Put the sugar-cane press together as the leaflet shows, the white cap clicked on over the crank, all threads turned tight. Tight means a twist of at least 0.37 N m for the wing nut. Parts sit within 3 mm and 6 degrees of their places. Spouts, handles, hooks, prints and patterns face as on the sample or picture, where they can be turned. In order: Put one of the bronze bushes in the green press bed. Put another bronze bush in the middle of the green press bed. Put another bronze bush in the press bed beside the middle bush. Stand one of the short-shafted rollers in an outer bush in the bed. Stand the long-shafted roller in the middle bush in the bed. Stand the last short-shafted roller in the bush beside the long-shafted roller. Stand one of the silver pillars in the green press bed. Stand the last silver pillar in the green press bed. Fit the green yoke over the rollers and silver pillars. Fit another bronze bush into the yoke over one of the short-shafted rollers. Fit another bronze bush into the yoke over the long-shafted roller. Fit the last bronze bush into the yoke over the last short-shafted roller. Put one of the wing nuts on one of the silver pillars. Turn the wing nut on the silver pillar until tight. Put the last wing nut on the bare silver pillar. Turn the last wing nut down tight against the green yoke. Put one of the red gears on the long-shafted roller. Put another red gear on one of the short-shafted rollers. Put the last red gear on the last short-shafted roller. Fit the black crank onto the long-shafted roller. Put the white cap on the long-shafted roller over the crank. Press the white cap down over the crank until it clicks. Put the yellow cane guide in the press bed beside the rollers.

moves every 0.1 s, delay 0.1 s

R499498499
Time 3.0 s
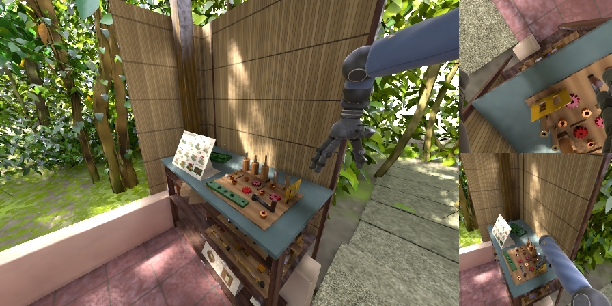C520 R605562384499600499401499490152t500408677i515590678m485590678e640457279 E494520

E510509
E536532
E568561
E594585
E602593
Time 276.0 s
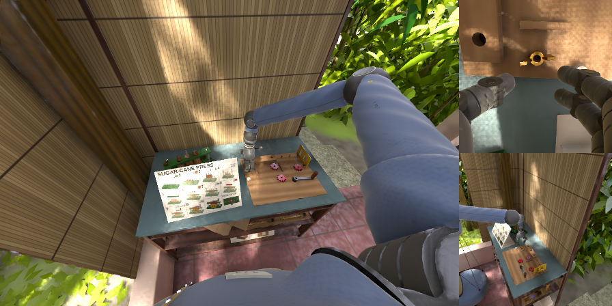C546 R529699412500600499514499401049t500464677i515535678m485535679e611552374 E487546

R503501500
R502501499
hold
hold
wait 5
R499501499500499499500
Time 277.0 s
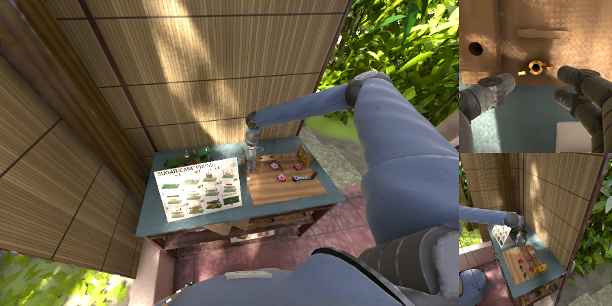C546 R531701413500600500514500401049t500464677i515535678m485535679e614555373 E487546

R499505499
R499510498500499500500
R500513498
R500513498
R500511498
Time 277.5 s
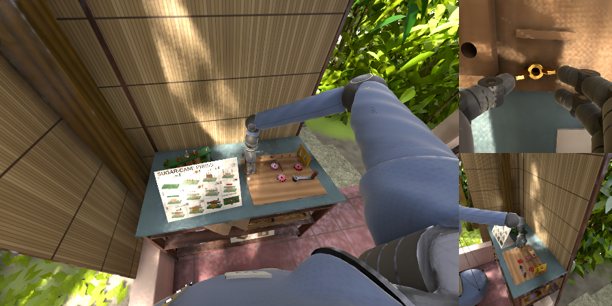C546 R531706412500600499515499401049t500464677i515535678m485535679e612557374 E487546

R499508499
R499504499
R499501499
Rt500504500i500496500m500495500
Rt500505500i500495500m500494500
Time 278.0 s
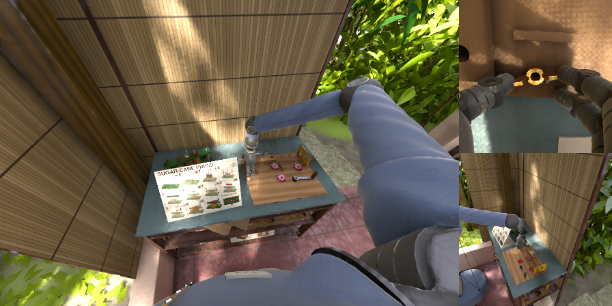C546 R531709413500600499515499401047t500464677i515534678m485535678e611560374 E487546

Rt500505500i500495500
Rt500505500i500495500m500495500
Rt500503499i500498499m500498499
Rt500506498i500496499m500497499
Rt500507497i500494498m500496498
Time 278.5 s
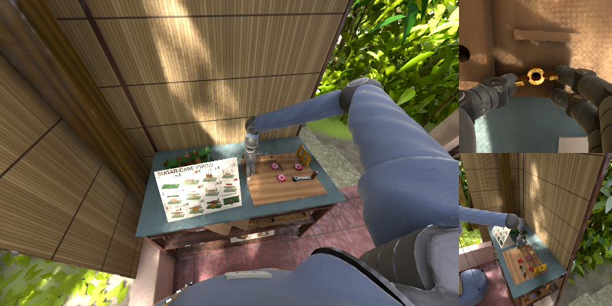C546 R531709413500600500515500401038t500469677i515531678m485529678e611560374 E487546

Rt500506498
Rt500506499i500493499m500496500
Ri500492499m500498500
hold
Rt500507499m500499500
R499495499
R498491499
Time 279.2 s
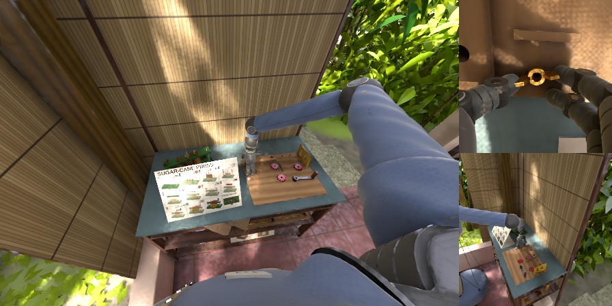C546 R531709413500600499515499401034t500471676i515530678m485524677e611560374 E487546

R493485501501498500500t500507498i500490498m500499500
R486481505500497499500t500506498i500491498
R476478511500497499500t500505499i500492498e477490510
R468477516500497500500t500504499m500501500e471488512
R463475520500497500500
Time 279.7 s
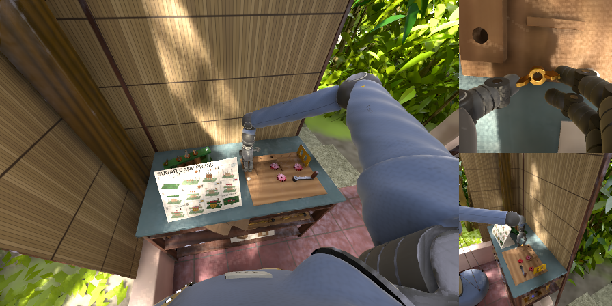C546 R525702415501600500519500402033t500472676i515531679m485523677e607556376 E487546

R459474522500497499500t500504499i500493498
R457474520500496499500
R455473518500496500500i500492498
R454472515500496500500i500491498
R453473510500495500500e457488508
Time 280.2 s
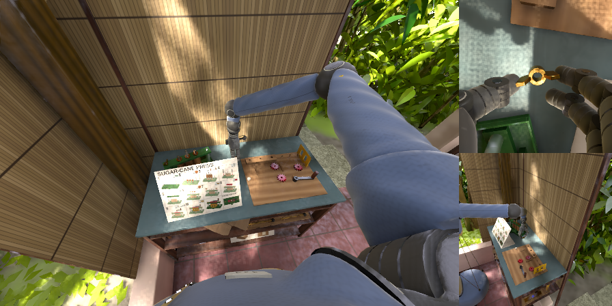C546 R501687427501600499526499403034t500471677i515531678m485524677e583548383 E487546

R452474506500495499500t500505499
R451473503501496499500
R451474499501496500500
R454476497500496500500
R459480496500497500500
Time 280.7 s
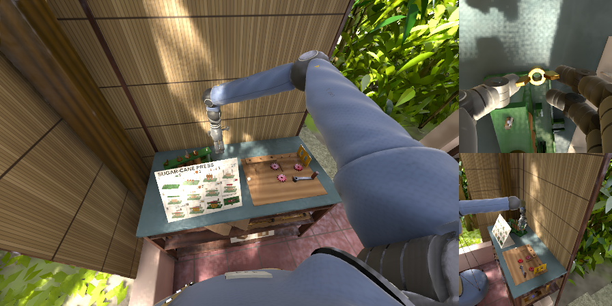C546 R478675430502600500534499406034t500471677i515531678m485524677e565543385 E487546

R464484495500498500500i500493498
R473491496500498500500t500504498
R481496498500498500500e478499499
R488499499500498500500i500492498
R491499498t500506499i500491498m500499500
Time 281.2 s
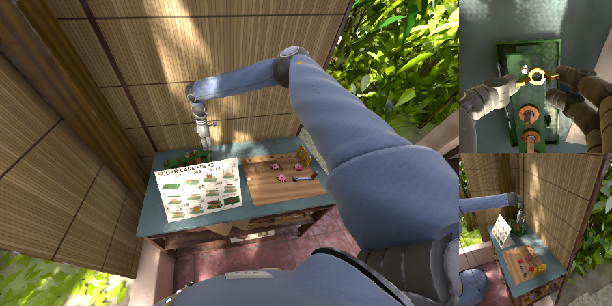C546 R461669429502600499538498408034t500471676i515531678m485524677e549539385 E487546

R494499498t500507499i500490498m500498500
R495499498500499500500
R496498499t500507498
Rt500506498i500491498
Rt500505498i500492498m500501500
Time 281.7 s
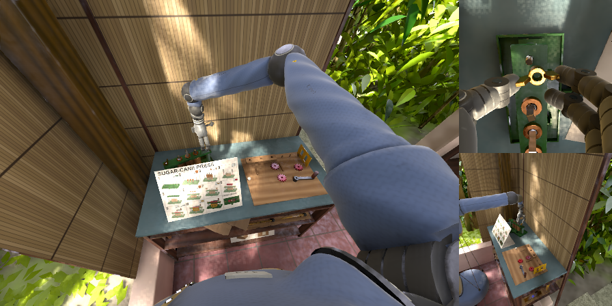C546 R458669429502600499540498408033t500471677i515531678m485522677e547540385 E487546

R499499498t500504499i500493498m500502500
hold
Rt500505499i500491498m500501500
Rt500506499i500490498m500499500
Rt500507498
hold
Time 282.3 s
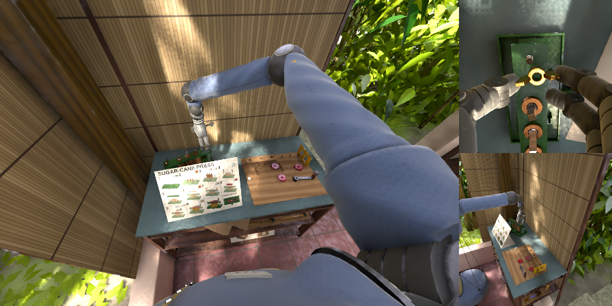C546 R458669429502600499540498408034t500471677i515531678m485523677e547540385 E487546

R501499501i500491498
R502501504501500500500t500505499i500492498
R503503506m500501500
R503504506501500500500
R502504504t500505499
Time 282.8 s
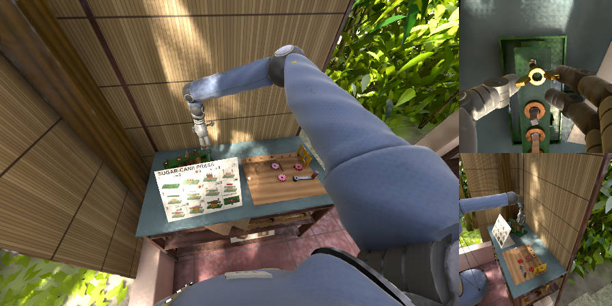C546 R459670431502600499540499408033t500471677i515531678m485523677e547540385 E487546

R500504501501500500500
R500503499
R500504498
R500504499
R499504499
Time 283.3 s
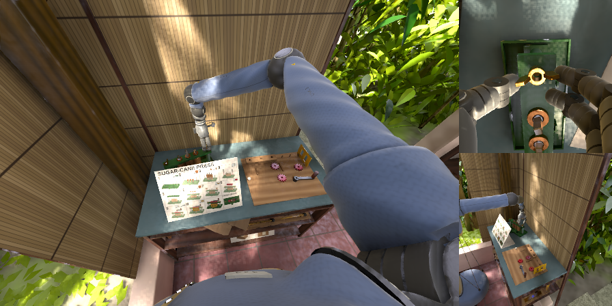C546 R460673432502600500540500408034t500471677i515531678m485523677e547542385 E487546

R499504499
R499503498
R499501498
hold
Rt500504499
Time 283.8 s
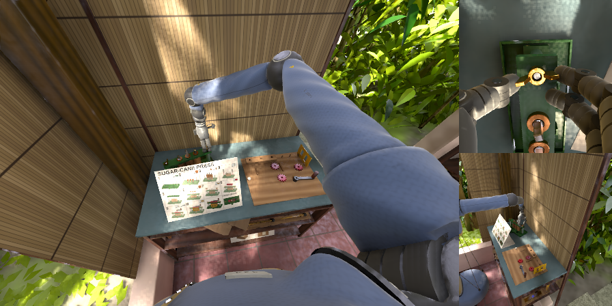C546 R460675432502600500540500408034t500471677i515531678m485523677e547544385 E487546

Ri500493498m500501500
Rt500503499i500495499
Rt500501500i500498500m500500501
R500497499t500499500i500501500m500501500
Rt500498500i500502500m500502500
Rt500497500i500503500m500503500
Rt500496500i500504500m500505500
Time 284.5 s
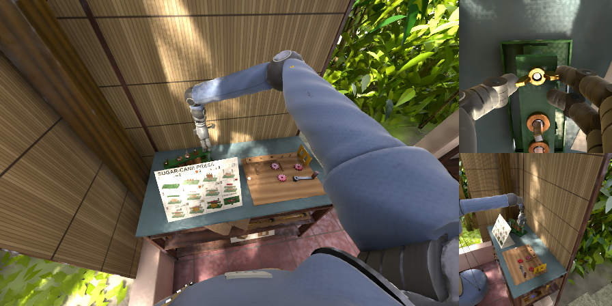C546 R460675432502600500540500408038t500468677i515533679m485525677e547544385 E487546

Rt500493499i500506499m500510500
Ri500503499
Rm500507501
Rt500499500
hold
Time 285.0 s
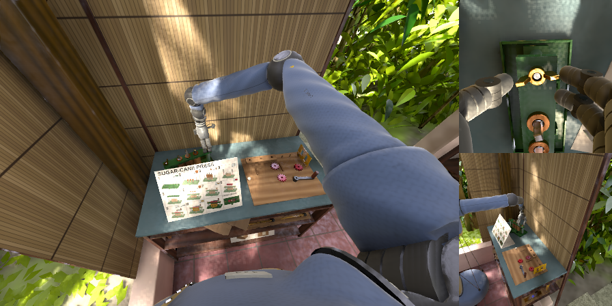C546 R460675432502600500540500408053t500461676i515537678m485536678e547544385 E487546

hold
R502498500
R505497501
R511497502
R517497500
R519497494
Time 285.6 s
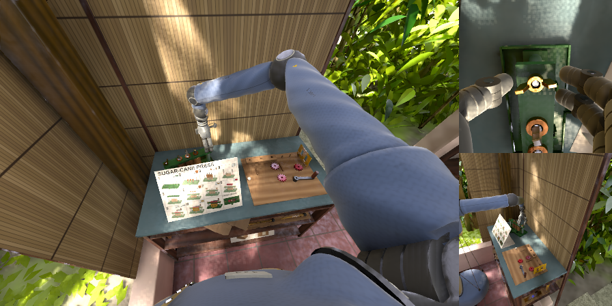C546 R465674433502600501540500408053t500461676i515537678m485536678e552543386 E487546

R518497486
R514498483
R510498483
R505499483
R502499485
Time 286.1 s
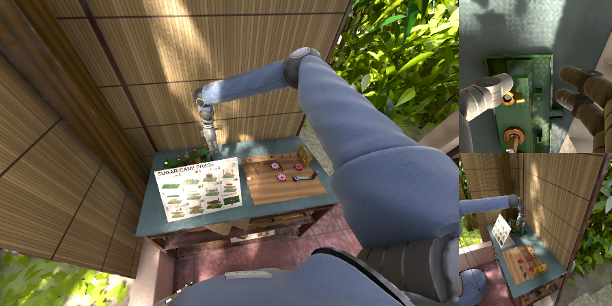C546 R471674426502600501540500408053t500461676i515537678m485537678e560542386 E487546

R499499488
R498498490
R495498489500501500500
R492499488
R486499488500501500500e489502501
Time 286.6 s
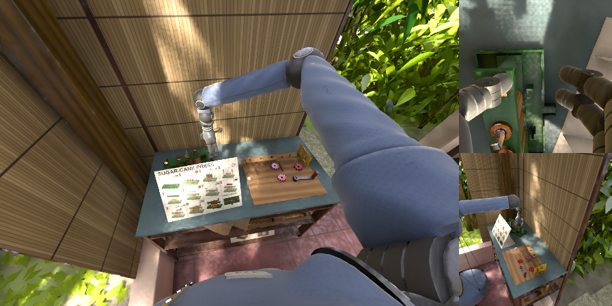C546 R471674421502600501539500408054t500460677i515537678m485537678e562542385 E487546

R481499490500501500500t500502500e483503501
R478499495500501500500e478503500
R478501501500501500500e477506500
R482498510500501500500
R487497516500501500500
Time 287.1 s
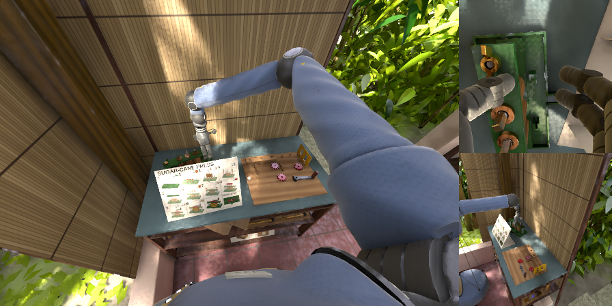C546 R461674419502600501536500407051t500464676i515537678m485537678e554543386 E487546

R495501517500501500500t500497500
R500500518500501500500
R508499516500502500500
R514499512t500497501
R518498507501502500500t500497501
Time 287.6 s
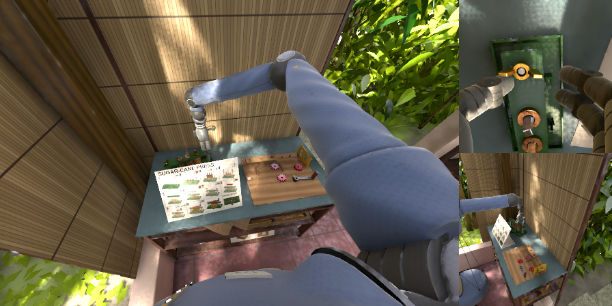C546 R461675428502600500534499406052t500462676i515537678m485537678e550544386 E487546

R519498500
R517499493t500499500
R515499487500502500500
R509499481t500502499
R503499479500502499500
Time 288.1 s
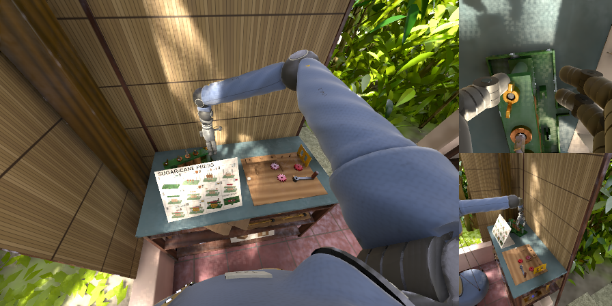C546 R470675426501600501531500405057t500458677i515537678m485537678e559543385 E487546

R495499479t500504499
R489499481500501500500t500505499
R483499485499501500500t500505500
R479499491499501500500t500504500e482503501
R477499498500501500500t500503500e476501500
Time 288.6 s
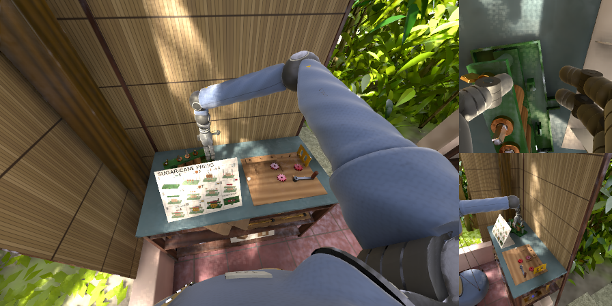C546 R466675418502600500529500404052t500462676i515537678m485537678e559544386 E487546

R479498506500501500500e478504500
R484499511500501500500t500499500e482507500
R489498517t500498500e485505500
R496500518500501500500t500496501e489505500
R503499518500502500500t500495501e495503500
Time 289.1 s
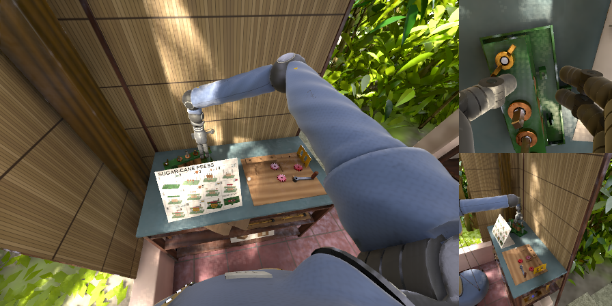C546 R458676424502600500526499404049t500465676i515537678m485537678e549546386 E487546

R510499515t500495501
R514499511501501500500t500495500
R510498506t500496500
R504498501
hold
